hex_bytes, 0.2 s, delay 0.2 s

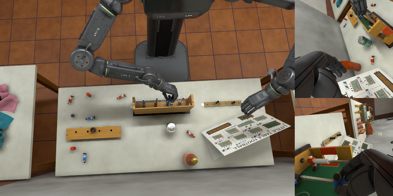R 112 1095 235, 9 82 -57, 99 0 16, 10, tips 11 27 104, 18 50 105, 3 49 106, -10 43 102, -23 45 92. L 452 957 169, 11 94 -32, 95 0 31, 50, tips 12 -8 104, 17 -71 105, 4 -71 105, -10 -71 102, -23 -73 92. Base. Camera 1946, 0 98 21, 100 0 0

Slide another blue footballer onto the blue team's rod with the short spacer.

8DF7FD8D180474B7F6FFF8008008008008008008008008008008008008008008008008008008008008005E3800800800800800800800800800800800800800800800800800800
